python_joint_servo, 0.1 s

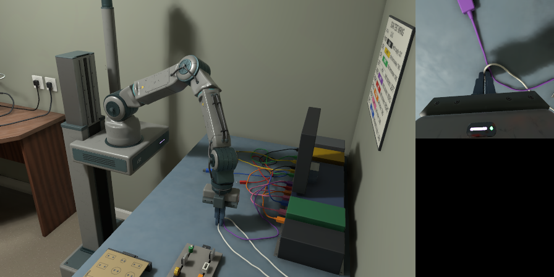R joints 1 57 -38 87 39 47 32, 592 -261 13, 1 -8 -100, 99 12 0, 3. Torso joints 522. Base. Camera 838 -1073 710, -31 85 -43, 93 36 3
arm.servo_j([0.012, 0.997, -0.663, 1.513, 0.673, 0.823, 0.566])
arm.gripper.move(0.003)
torso.move(0.522)
base.move(0.000, 0.000, 0.000)

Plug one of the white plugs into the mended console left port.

arm.servo_j([-0.001, 0.967, -0.663, 1.570, 0.672, 0.797, 0.551])
arm.gripper.move(0.000)
